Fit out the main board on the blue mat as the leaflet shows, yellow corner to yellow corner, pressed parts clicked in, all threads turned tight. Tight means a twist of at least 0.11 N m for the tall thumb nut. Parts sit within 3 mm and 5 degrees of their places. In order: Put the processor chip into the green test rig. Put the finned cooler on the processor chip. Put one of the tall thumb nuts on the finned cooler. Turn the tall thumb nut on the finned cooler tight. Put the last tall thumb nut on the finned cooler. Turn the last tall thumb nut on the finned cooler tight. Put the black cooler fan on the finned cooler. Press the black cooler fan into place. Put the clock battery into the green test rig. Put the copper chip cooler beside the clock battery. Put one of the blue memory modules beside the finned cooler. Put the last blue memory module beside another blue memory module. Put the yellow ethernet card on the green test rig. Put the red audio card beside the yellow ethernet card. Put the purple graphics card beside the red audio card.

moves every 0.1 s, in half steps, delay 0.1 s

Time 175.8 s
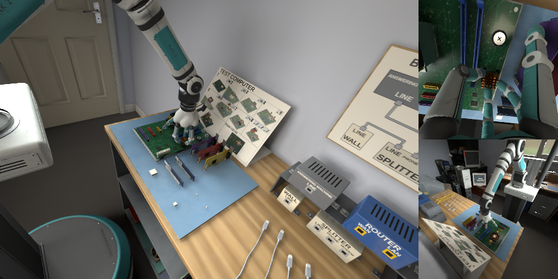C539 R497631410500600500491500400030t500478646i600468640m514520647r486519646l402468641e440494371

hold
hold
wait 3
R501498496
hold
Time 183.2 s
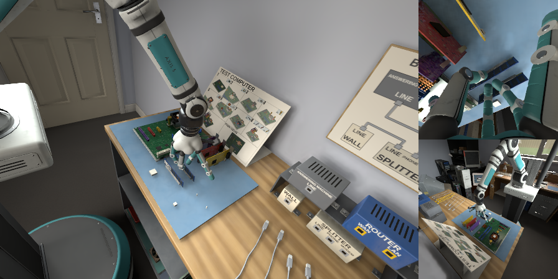C539 R501634375499600499422499438016t500484646i613463629m509513647r491513647l390465632e443490355

hold
hold
Rt500501500m499498500r501499500l497499497
Rt500505500m497496500r503496500
Rm497495500
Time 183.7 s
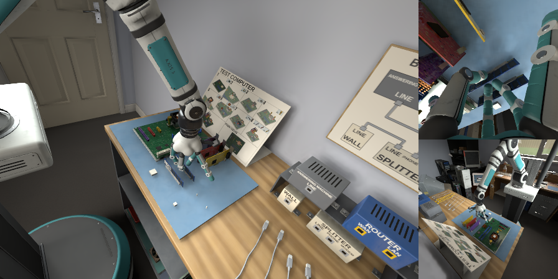C539 R501634375500600500422500438011t500486647i613463629m508511647r492511647l390465632e443490355

Rt500505500m497495500r503496500
Rt500505500m496495499r504495499
Rt500505500m495494501r504495500
Rt500503500m495494501r505494502
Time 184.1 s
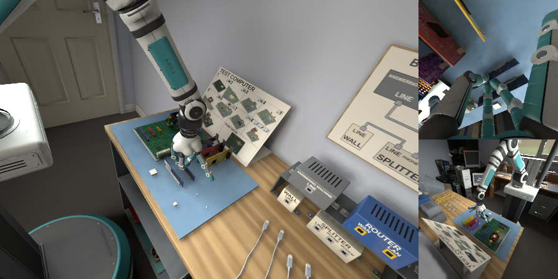C539 R501634375500600500422500438003t500491647i613463629m506508649r493508649l390465632e443490355

Rt500504497m496496496r505495498
Rt500512491i497501503m492490489r509490490l500500499
Rt500520486i494502505m488485484r513485483l503501502
Rt500520485i494502505m487484484r513484483l505502504
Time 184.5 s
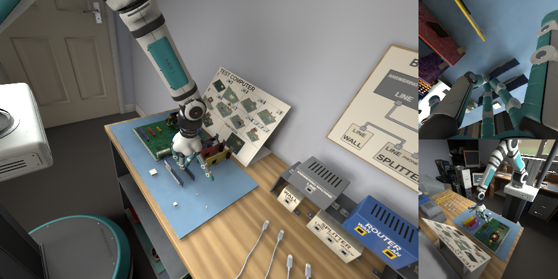C539 R501634375500600500422499438001t500493645i611464631m506507647r494507648l393465634e443490355

Rt500519488i494502505m487483486l505501504
Rt500518488i494502505r513483486l503501502
Ri494502505m487482486l501500501
Rt500517488i494502504l501500501
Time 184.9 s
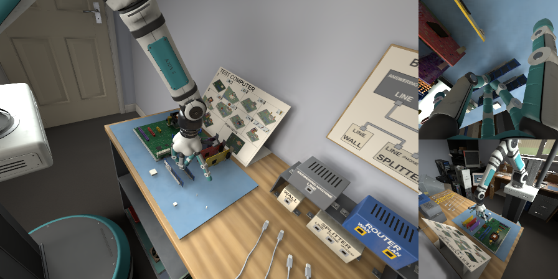C539 R501634375500600500422499438001t500494645i604466637m506508647r494508648l399467639e443490355

R498496500i494502504l503501502
R498482500i495502503m487482485l501500501
R498466502500498500500i494502504
R498444511500490500500
